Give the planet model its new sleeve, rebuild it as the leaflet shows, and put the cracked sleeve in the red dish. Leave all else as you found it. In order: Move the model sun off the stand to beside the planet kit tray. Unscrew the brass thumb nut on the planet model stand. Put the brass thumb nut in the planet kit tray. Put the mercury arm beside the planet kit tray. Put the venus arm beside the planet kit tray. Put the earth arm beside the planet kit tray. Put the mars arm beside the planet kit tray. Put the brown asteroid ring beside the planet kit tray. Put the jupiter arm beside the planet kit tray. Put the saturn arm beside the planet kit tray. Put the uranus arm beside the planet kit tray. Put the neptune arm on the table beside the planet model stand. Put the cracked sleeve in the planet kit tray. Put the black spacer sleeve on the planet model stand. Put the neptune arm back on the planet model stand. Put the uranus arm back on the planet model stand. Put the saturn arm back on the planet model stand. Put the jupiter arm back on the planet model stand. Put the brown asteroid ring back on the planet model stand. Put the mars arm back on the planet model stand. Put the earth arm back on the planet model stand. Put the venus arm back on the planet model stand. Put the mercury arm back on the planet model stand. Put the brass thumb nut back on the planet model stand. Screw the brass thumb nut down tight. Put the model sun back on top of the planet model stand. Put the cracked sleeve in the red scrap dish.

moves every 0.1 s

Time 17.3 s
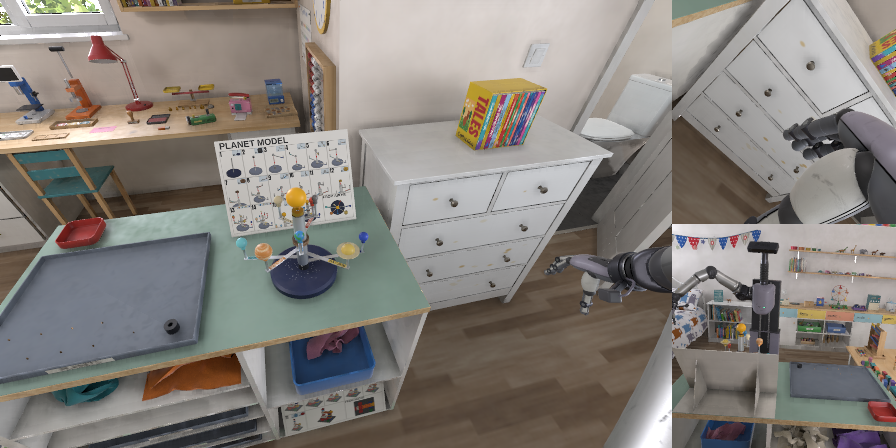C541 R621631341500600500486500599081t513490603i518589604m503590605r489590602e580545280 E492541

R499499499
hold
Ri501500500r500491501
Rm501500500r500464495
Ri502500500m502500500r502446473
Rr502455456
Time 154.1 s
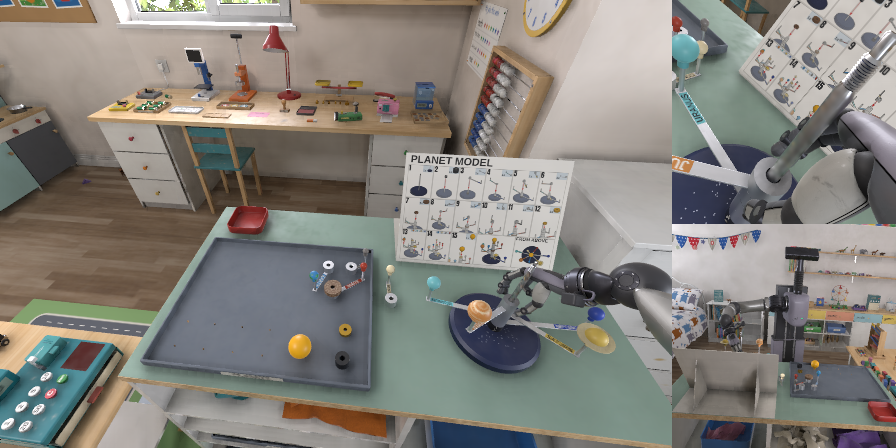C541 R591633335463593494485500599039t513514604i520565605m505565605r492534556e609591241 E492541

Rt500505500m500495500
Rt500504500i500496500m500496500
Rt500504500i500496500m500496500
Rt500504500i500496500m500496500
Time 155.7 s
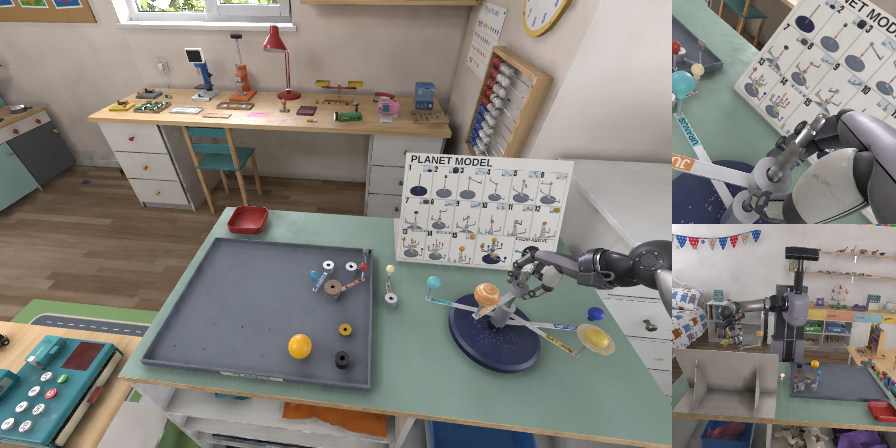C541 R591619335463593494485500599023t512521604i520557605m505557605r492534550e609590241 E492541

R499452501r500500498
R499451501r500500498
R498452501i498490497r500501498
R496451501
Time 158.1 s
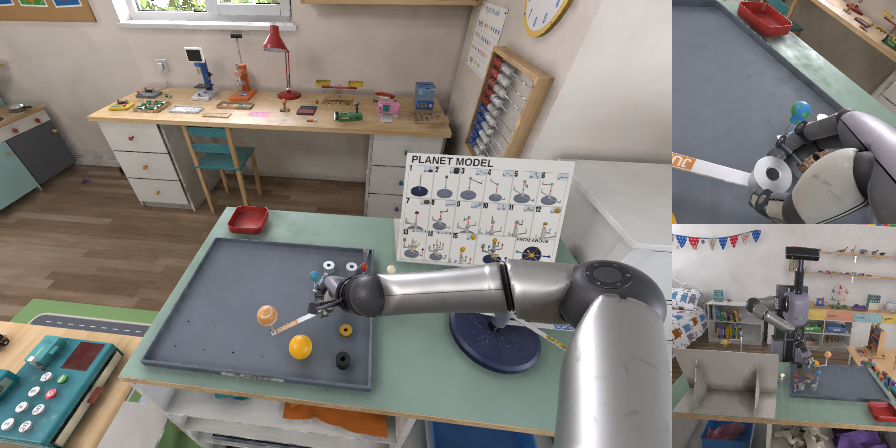C541 R493649340463593494485501599022t513522604i520557605m505557605r492536547e577574294 E492541

R497534499t501521493m499490496
R499523499
R499515499
R499508500
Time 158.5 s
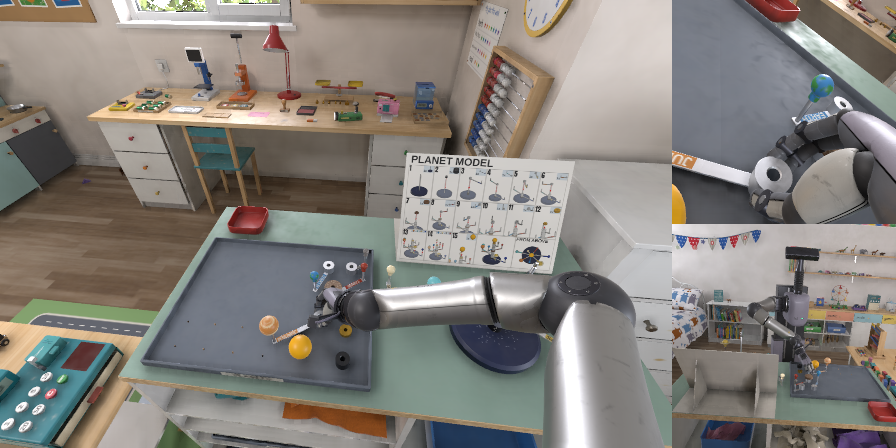C541 R492657340463593494485501599022t513522604i520557605m504557605r492536547e575581296 E492541

hold
hold
hold
Rt501511498i500494499m500495499
Rt501500500i500499500m500499500
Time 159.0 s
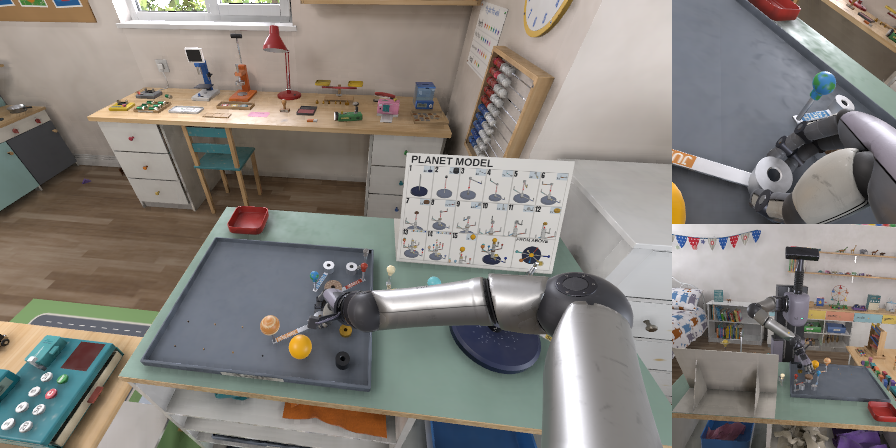C541 R492658340463593494485500599023t513522604i520557605m504557605r492536547e574582296 E492541

Rt500499500i500502500m500502500
Rt500498500i499503500m500503500
R499499499t500497500i500504500m500504500
Rt500493500i500507500m500507500r500499502
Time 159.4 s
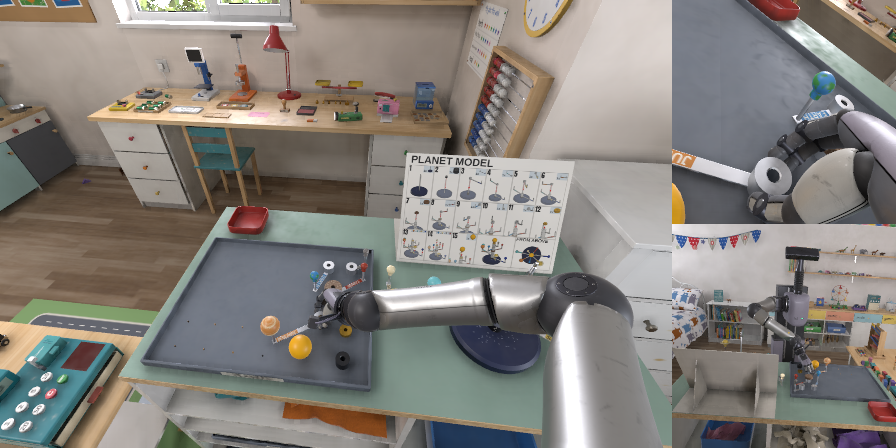C541 R492658340463593494485500599028t513519604i519560605m504560605r492536547e574582296 E492541

Ri500505500r500498505
Rt500496500m501504500r500498506
Ri500501500r500498505
Rr500500504
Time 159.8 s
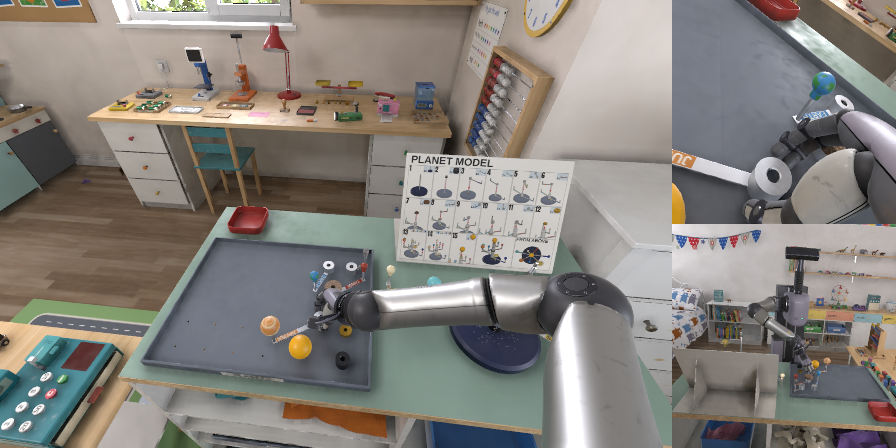C541 R492658340463593494485500599039t513513604i520565605m505565605r492534552e574582296 E492541

R499492499r500500503
R499479499
R501464499
R505452499500501500500
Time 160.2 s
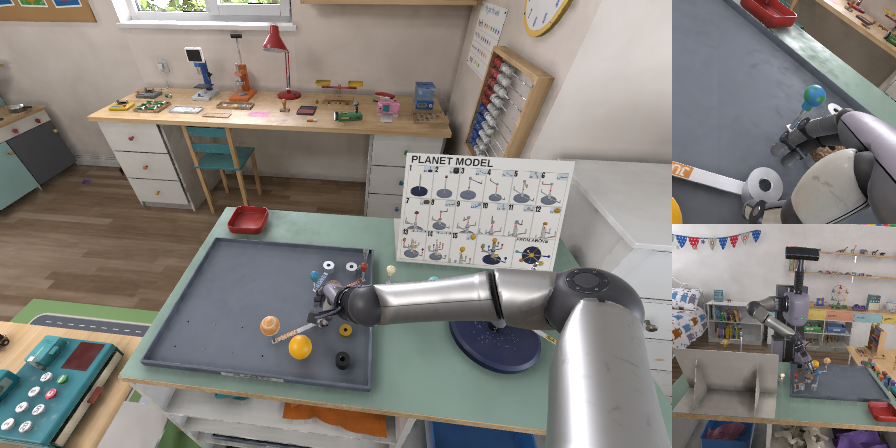C541 R492652340463593494485500599039t513513604i520565605m505565605r492534555e576578295 E492541

R516448498500502500500
R531450497500505500500
R546456496500507500500
R556462496500508500500e543494457
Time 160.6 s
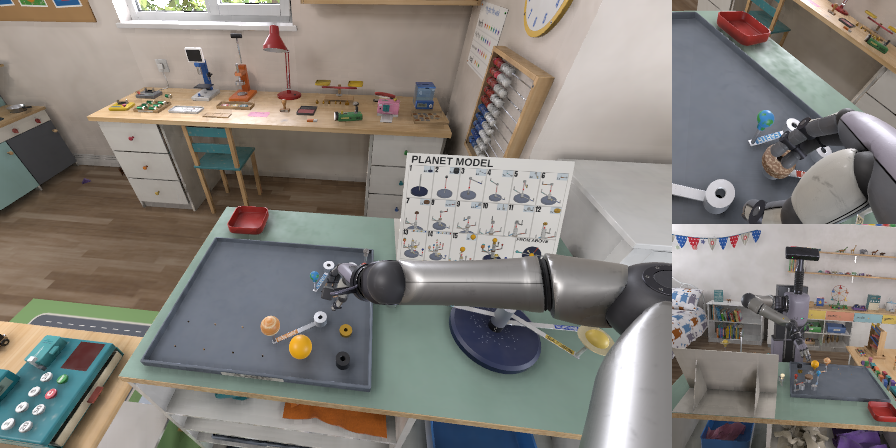C541 R502634340462593497491500600039t513513604i520565605m505565605r492534555e586568287 E492541

R561467495500509500500
R564469495499510499500
R564470495499510499500
R564470495499510499500
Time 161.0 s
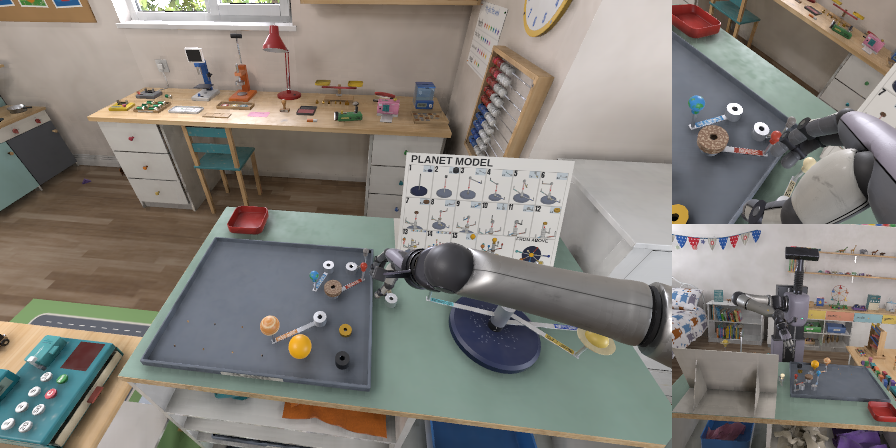C541 R525622338462593501503500600039t513513604i520565605m505565605r492534555e600570269 E492541

R564471495500510500500
R565470496500510500500
R565470496500510499500
R565470496499510499500
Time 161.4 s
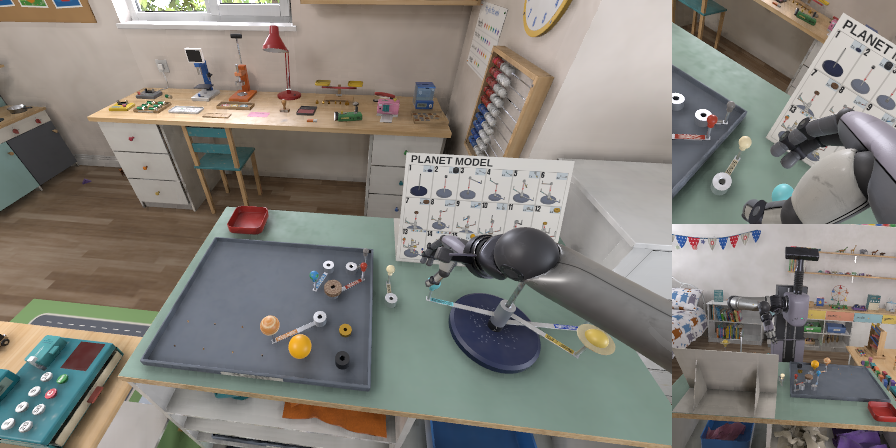C541 R548611337462592506515500599039t513513604i520565605m505565605r492534555e608580252 E492541

R565470496499510499500
R565470496499510499500
R565470496500510499500
R565470496500510499500
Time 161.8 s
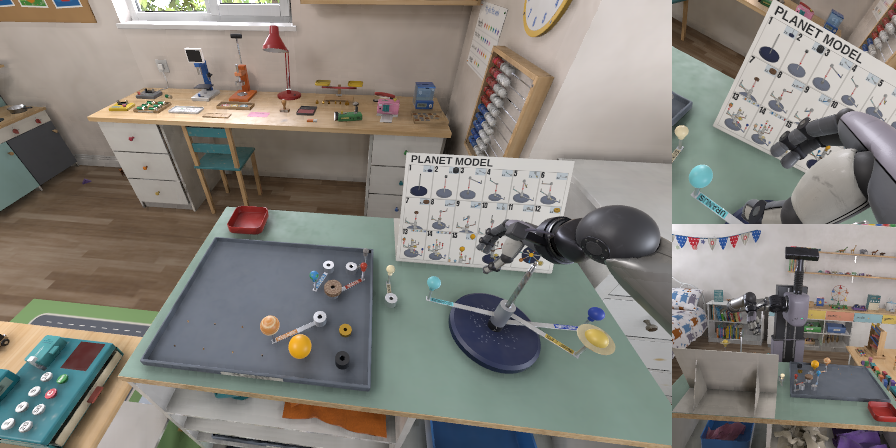C541 R571600336463593510527500596039t513513604i520565605m505565605r492534555e609587244 E492541

R558475496500509500500
R547484497500508500500
R531492498
R516497499499503499500
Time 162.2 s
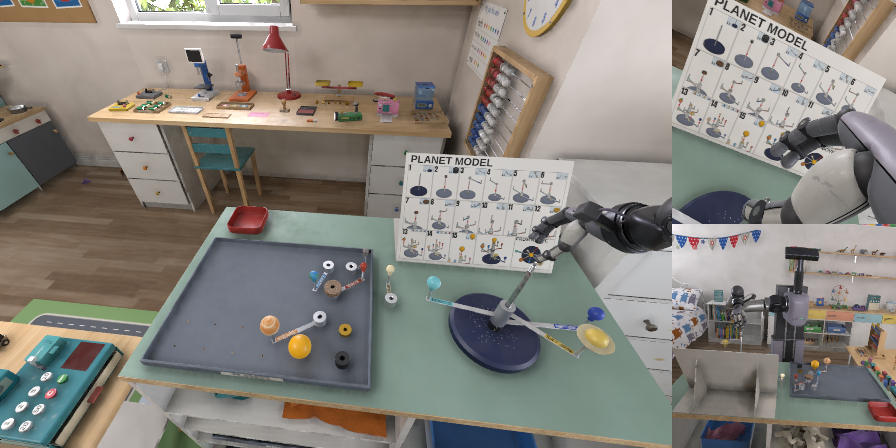C541 R589594335464592513536500593039t513513604i520565605m505565605r492534555e609589242 E492541

hold
hold
hold
R499512500
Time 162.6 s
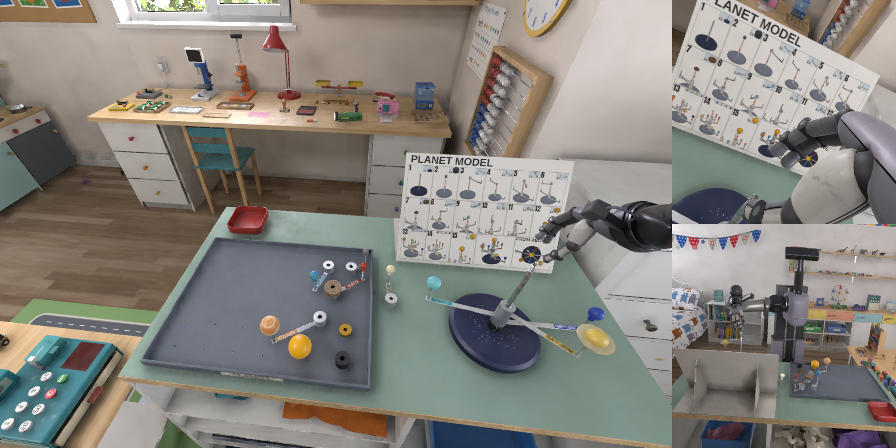C541 R591594335465593513537501593039t513513604i520565605m505565605r492534555e609589242 E492541

R499526500
R499539500
R499545500
R499548499
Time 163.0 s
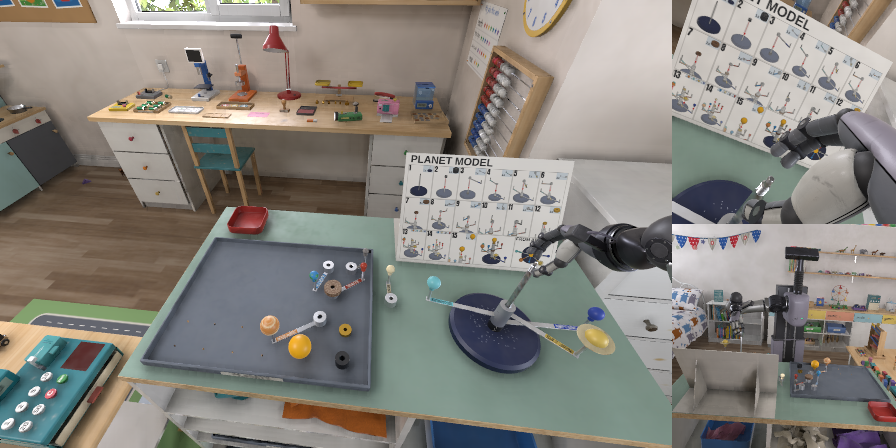C541 R591605335465593513537501593039t513513604i520565605m505565605r492534555e609593238 E492541

R498549499
R498549499
R499548500
R499546500
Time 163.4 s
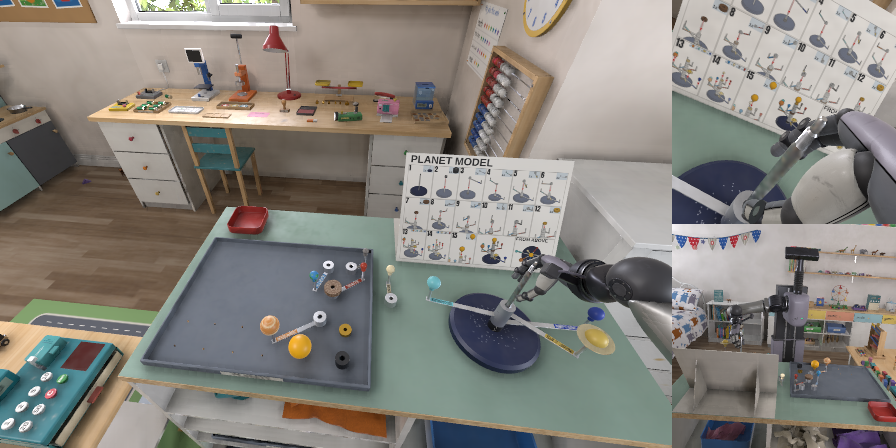C541 R591623335465593513537501593039t513513604i520565605m505565605r492534555e608597234 E492541

R500542500
R500534499
R499524499
R499513500
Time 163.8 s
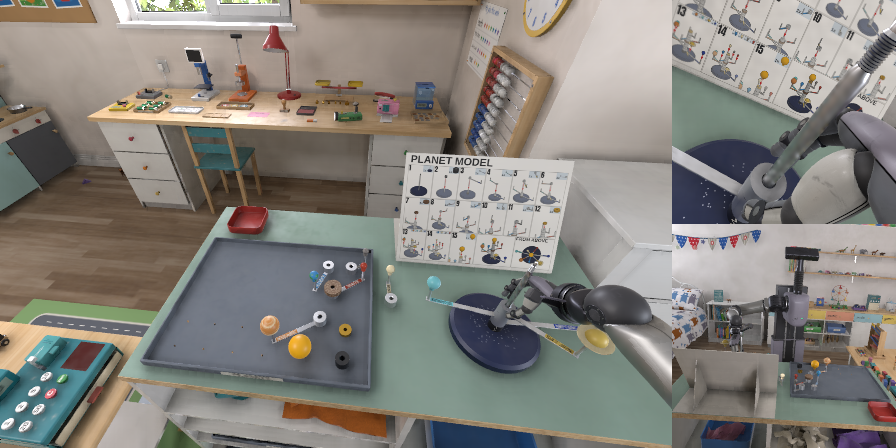C541 R591637335465593513537501593039t513513604i520565605m505565605r492534555e608598232 E492541

hold
hold
hold
Rt500504500i500496500m500496500
Rt500505500i500495500m500495500
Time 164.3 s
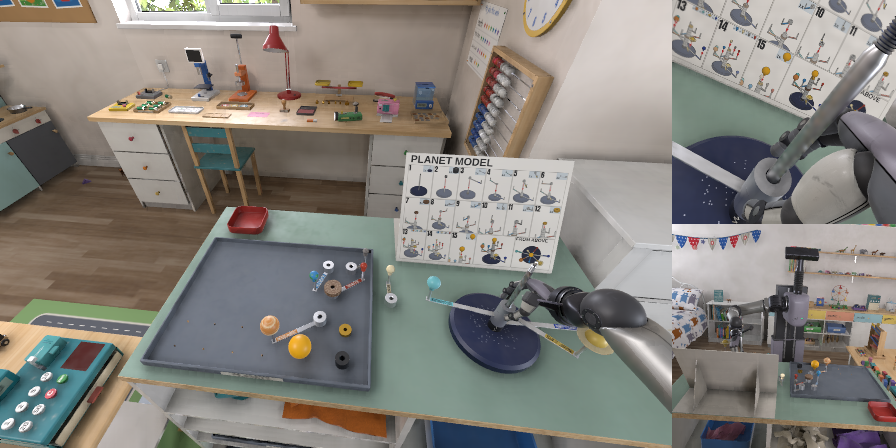C541 R591638335465593513537501593038t513514604i520565605m505565605r492534555e608598232 E492541

Ri500495500
Rt500505500i500495500m500495500
Ri500495500m500495500
Rt500504500i500495500
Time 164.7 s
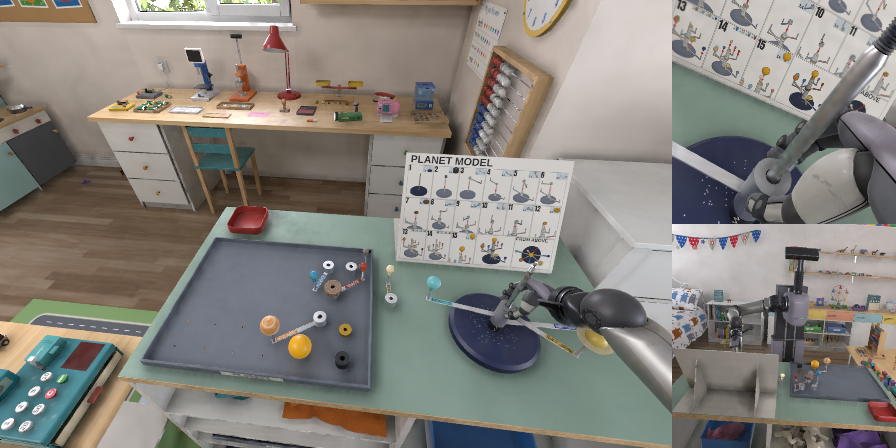C541 R591638335465593513537501593027t513519605i520558605m505558605r492534555e608598232 E492541

Rt500499500i500495500m500495500
Rt500504499i500498499m500498499
Rt501513497i499495498m500495498r500500498
R498500499t502522494i499492497m500492496
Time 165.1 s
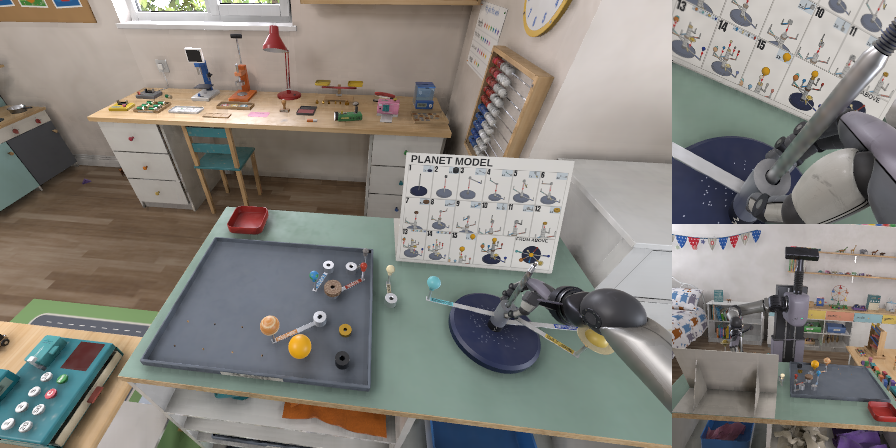C541 R591638335465593513537501593025t513519604i520556605m505557605r492534555e608598232 E492541

R499497499t502524493i499490497m500490496r500500497
R499486500i499489497m500489496
R499472500r500500498
R499459500m499489496r500500498
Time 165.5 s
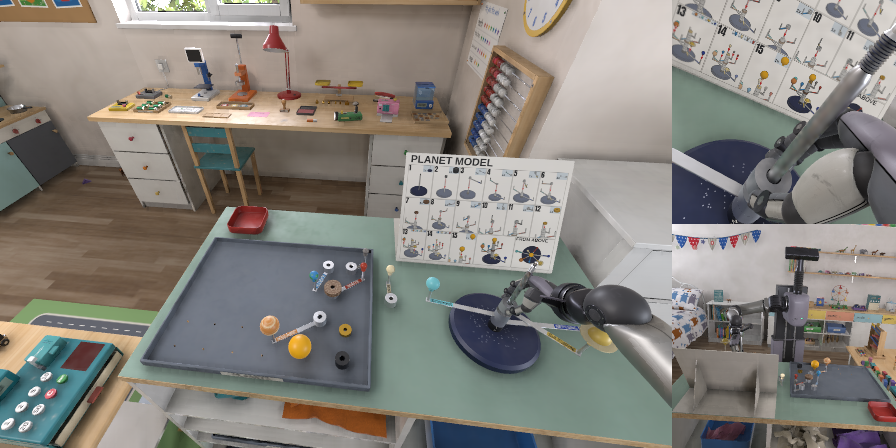C541 R591634335465593513537501593022t513521604i520555605m506556605r492534552e608598232 E492541

R499454500r500500498
R499452500
R499452500r500500498
R499451500
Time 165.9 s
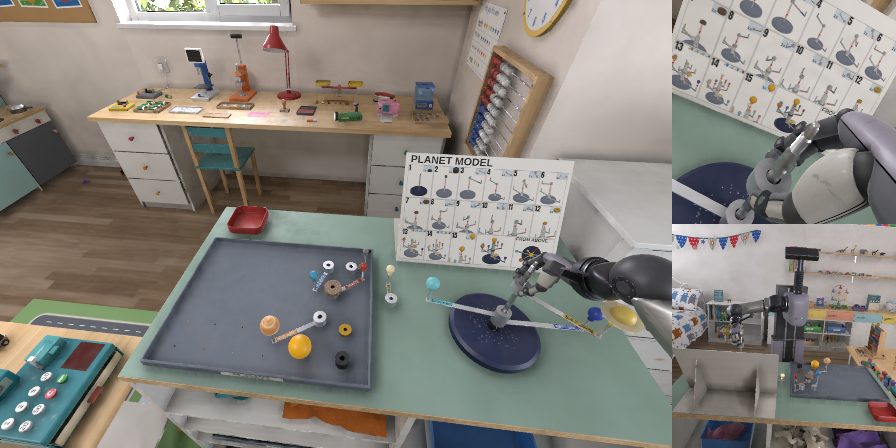C541 R591617335465593513537501593022t513521604i520555605m505556605r492534550e608595235 E492541

R499452500
R499452500r500501498
R497454500
R486461501500503500500
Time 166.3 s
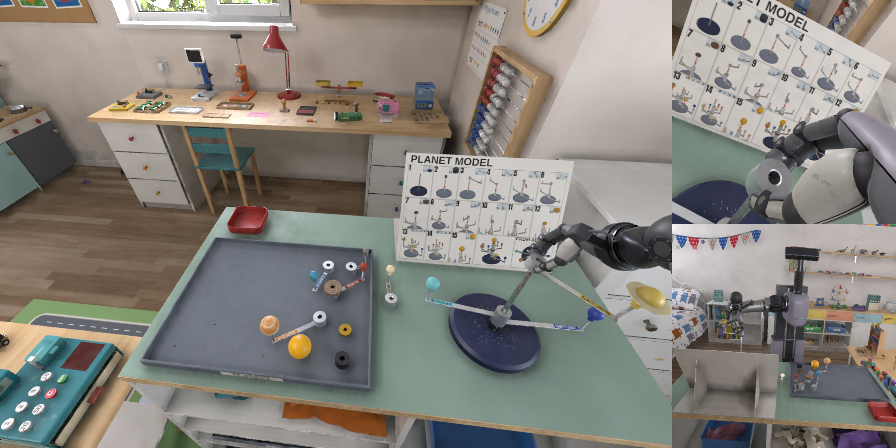C541 R591601335465593513537501593022t513521604i520555605m505556605r492535548e609591239 E492541

R472473502500507500500
R454496504500512499500r500501499
R440517505500515499500
R432531505500517500500
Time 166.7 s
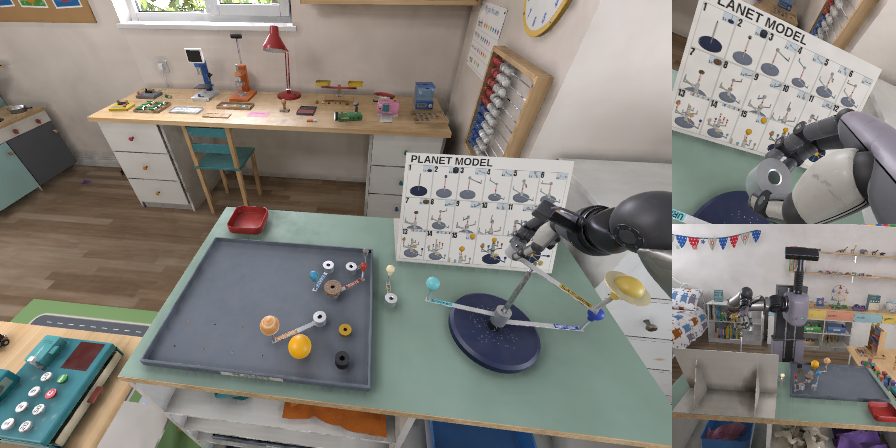C541 R577597336468593517548500588022t513521604i520555605m505556605r492536547e609586244 E492541

R430535504500518500500
R430536504500518500500
R432537504501518500500
R437540504501516501500
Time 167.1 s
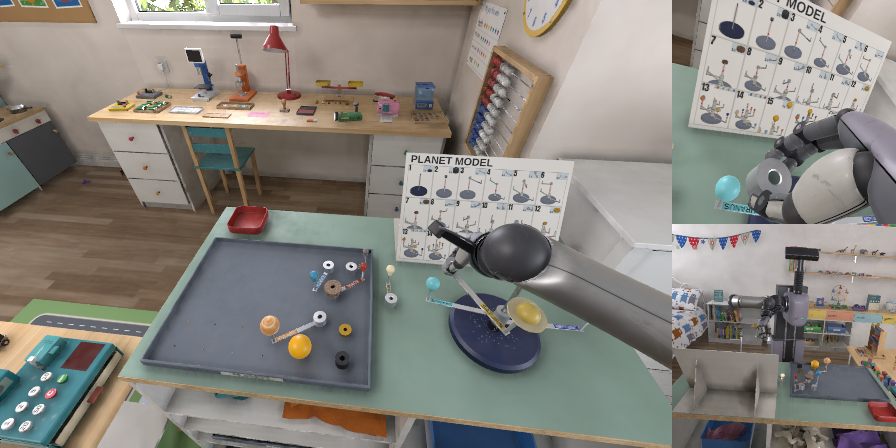C541 R553610338473593524566500575022t513521604i520555605m505556605r492536547e605574259 E492541

R445544504501514501500
R458549503500511501500
R469553501500508501500
R481555500500505501500
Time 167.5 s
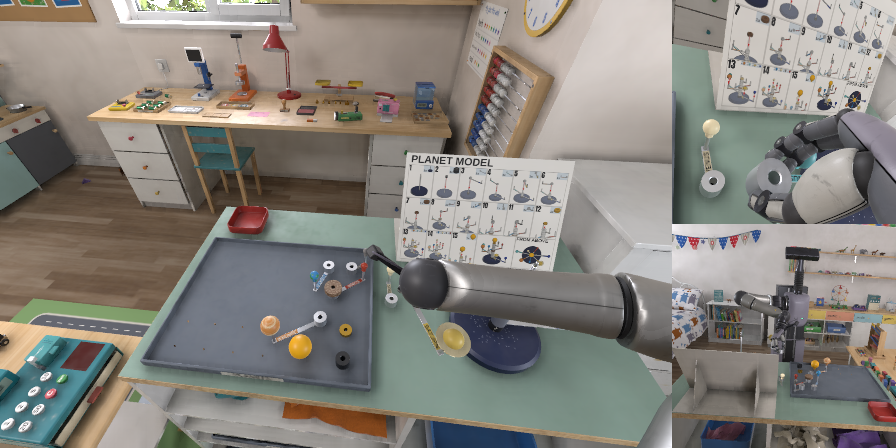C541 R537628339476593528577500564022t513521604i520555605m505556605r492536547e594568278 E492541

R490555499500503500500
R496555499e487521518
R498553499
R499544499
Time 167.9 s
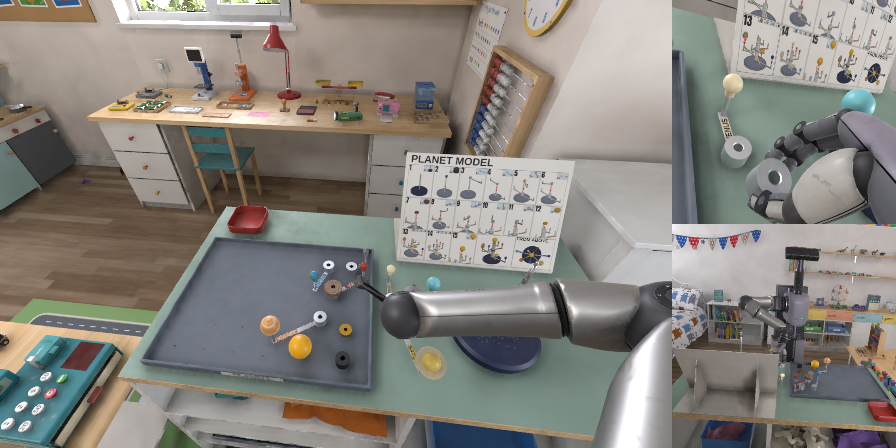C541 R534648339477593529578500562022t513521604i520555605m505556605r492536547e587574286 E492541

R499533499
R499522499
R499515499
R500508499
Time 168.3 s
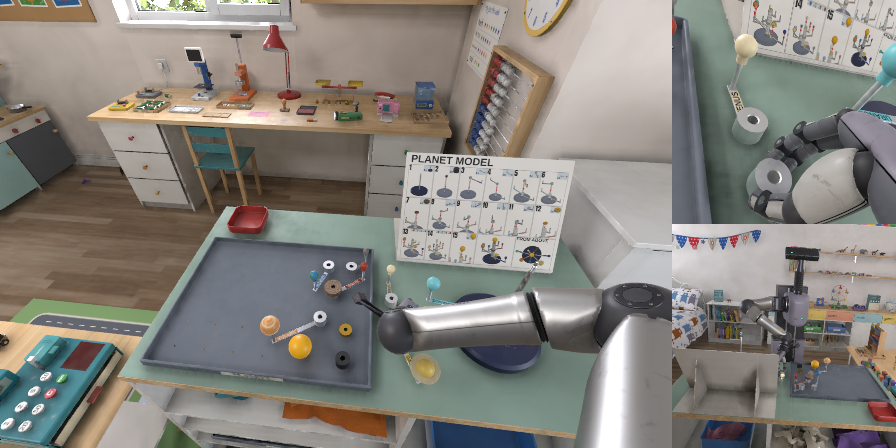C541 R534658339477593529578500562022t513521604i520555605m505556605r492536547e585578289 E492541

R500503499
hold
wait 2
Rt502517495i498492498m500492497
Rt501506499i499497499m500497499
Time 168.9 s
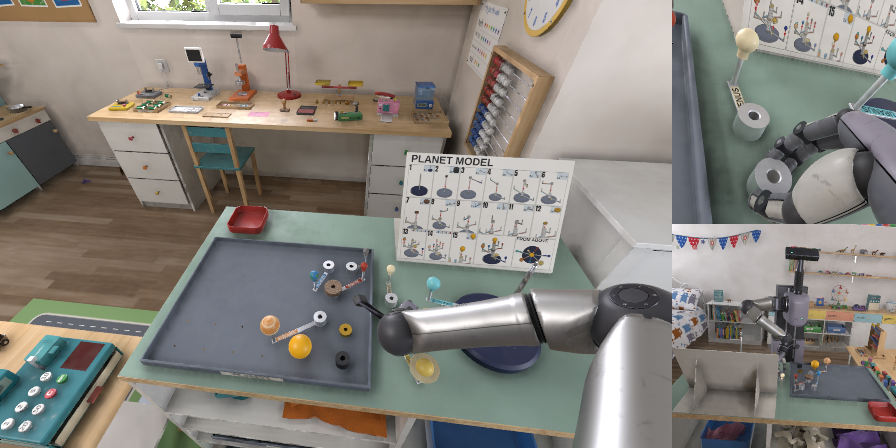C541 R534659339477593529578500562023t513521604i520556605m505557605r492536547e585578289 E492541

Rt500499500i500501500m500501500
Rt500498500i501502500m500502500
Rt500497500i500503500m500503500
Rt500496500i500504500m500504500
Rt499493500i500507500m500507500r500499504
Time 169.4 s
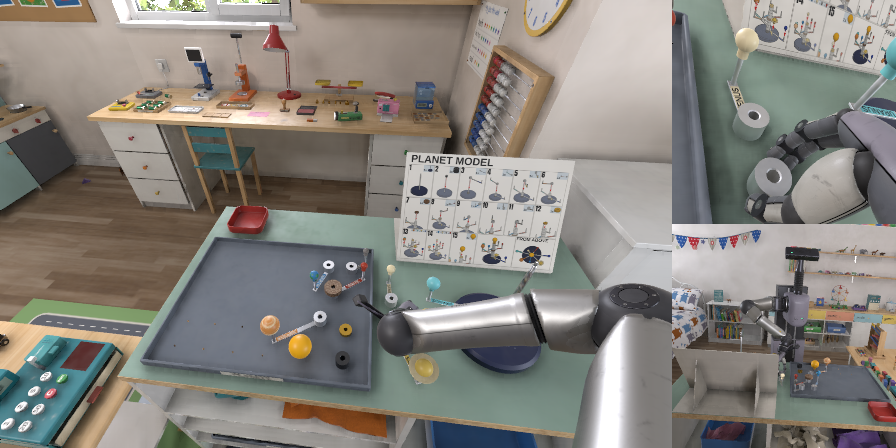C541 R534659339477593529578500562031t513517605i520560605m505561605r492536547e585578289 E492541

Rt499495500i500506500r500498505
Rr500498506
Rm500501500r500499505
R499496500r500500504
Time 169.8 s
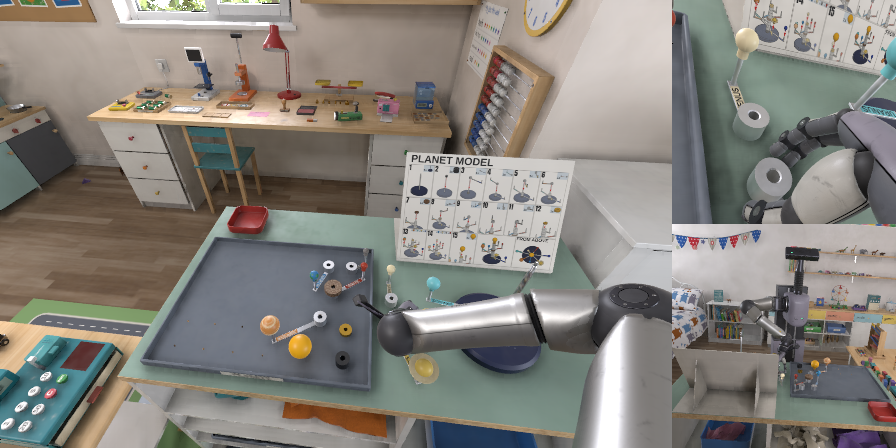C541 R534659339477593529578500562040t513513605i520565605m505566605r492534553e585578289 E492541

R499484500
R499469500t500501500
R499455499
R500446499
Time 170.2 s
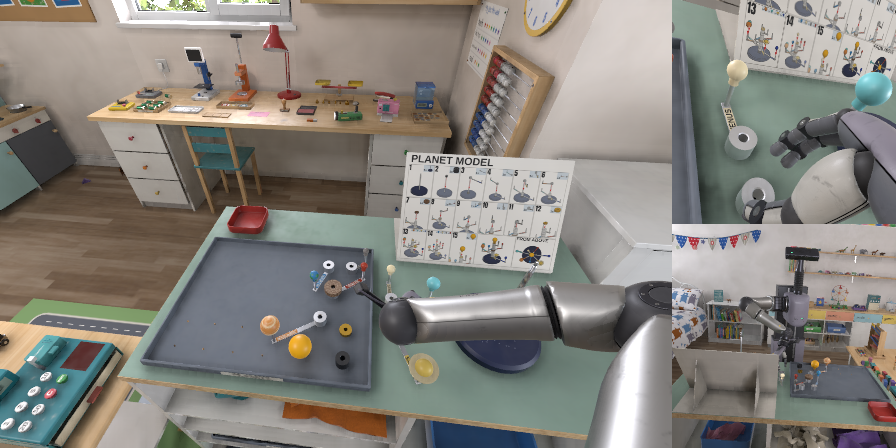C541 R534647339477593529578500562039t513513605i520565605m505565605r492534555e587574287 E492541

R501441499500499500500
R505439499500497500500e519484476
R513439499500493500500
R523440498500488500500
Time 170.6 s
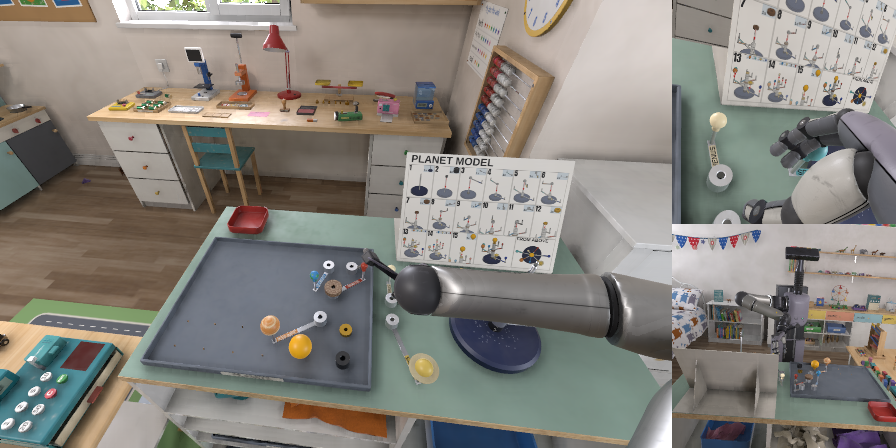C541 R537626339475593528575500566039t513513605i520565605m505565605r492534555e594568278 E492541

R538446497500480500500
R550453496500473500500
R560460496500468500500
R565464496500465500500
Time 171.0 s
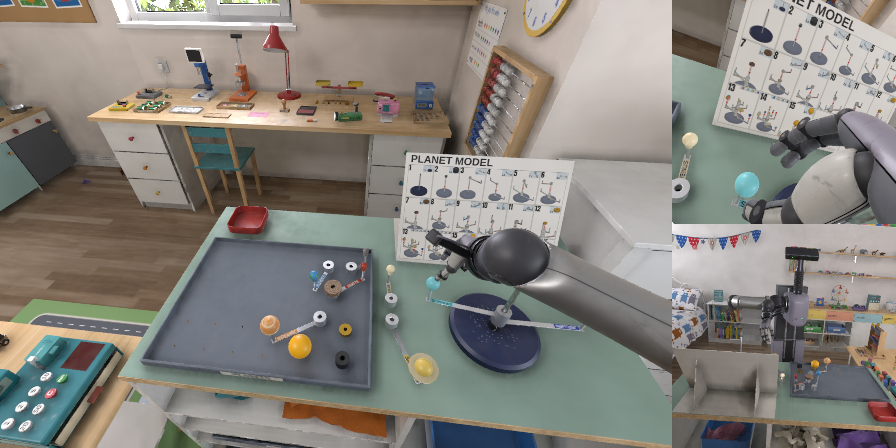C541 R555609338467593517549501587039t513513605i520565605m505565605r492534555e607577256 E492541

R567466496501464500500
R566467496501464499500
R564468496501465499500
R559471497500467499500
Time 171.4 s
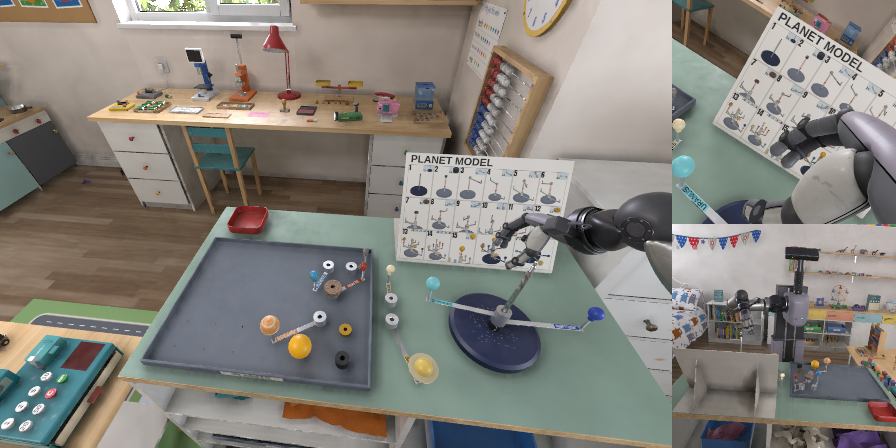C541 R579598336462593502508501600039t513513605i520565605m505565605r492534555e609587244 E492541

R547479497501473500500
R533488498501480500500
R518495498
R507498499500495499500
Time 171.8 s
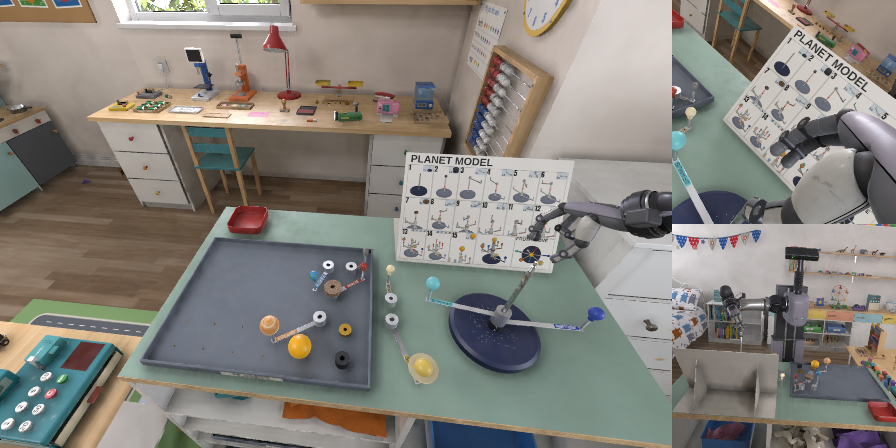C541 R591593335462592495486500599039t513513605i520565605m505565605r492534555e609584247 E492541

hold
hold
hold
R499514500
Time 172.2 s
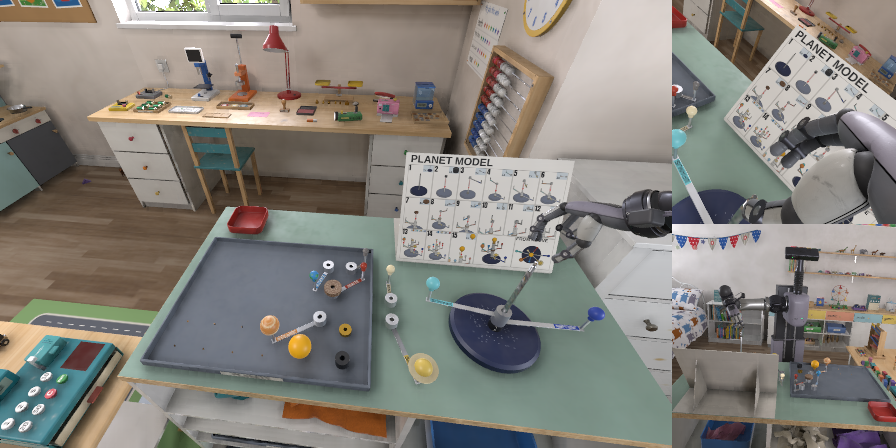C541 R591594335463593494485500599039t513513605i520565605m505565605r492534555e609583247 E492541

R499529500
R499544500
R499550499
R499553499
